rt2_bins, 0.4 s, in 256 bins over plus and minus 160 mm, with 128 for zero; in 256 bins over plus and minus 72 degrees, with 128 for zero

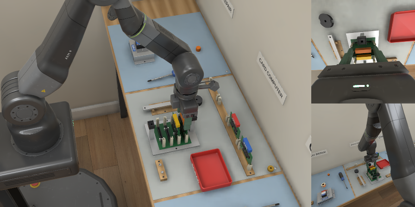R 533 -48 89, 0 0 -100, 1 -100 0, 64. Base. Camera 255 -790 1121, 15 62 -77, 97 -24 0

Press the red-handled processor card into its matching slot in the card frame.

0 128 128 140 128 128 128 107 128 128 128
